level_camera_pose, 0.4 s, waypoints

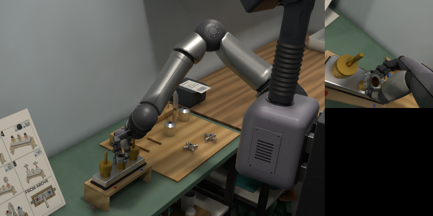R -64 800 1266, 0 100 -1, -53 1 85, 27, tips 13 19 104, 20 59 105, 6 59 105, -9 36 47. Base. Camera 928, 3 45 89, 100 -7 0
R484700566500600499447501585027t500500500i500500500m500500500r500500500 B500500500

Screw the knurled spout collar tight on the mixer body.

R484700567500600501478499598034t500496500i500504500m500504500r500500501
